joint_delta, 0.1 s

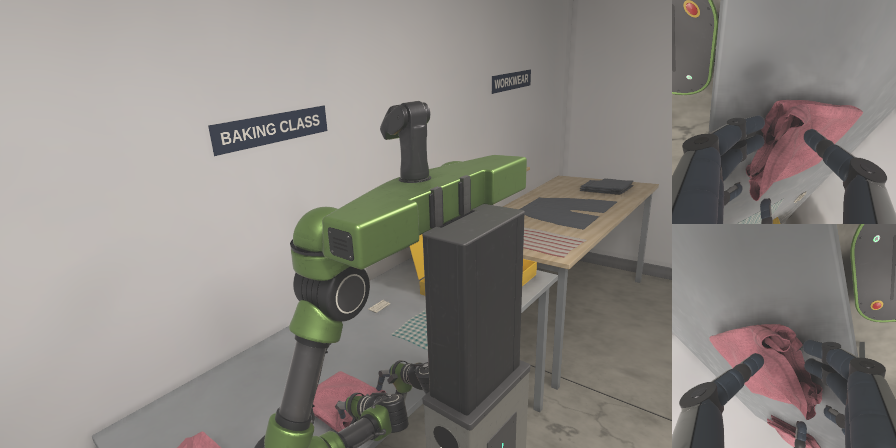R joints -89 -38 117 -72 -89 -61, 264 -81 55, 55 16 -82, -82 29 -50, 43, tips 0 -31 145, 12 29 147, -12 30 146. L joints -90 -35 115 -72 -92 -62, 263 63 55, 56 -14 -82, 81 31 50, 43, tips 0 31 146, 12 -29 147, -12 -29 147. Torso joints 684. Base. Camera -571 733 1040, 73 -61 -32, -66 -74 -10

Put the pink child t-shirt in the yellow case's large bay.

R630496536557629389503t500499500i500501500m500502500 L604494534556607407503t500502500i500498500m500498500 B500500500
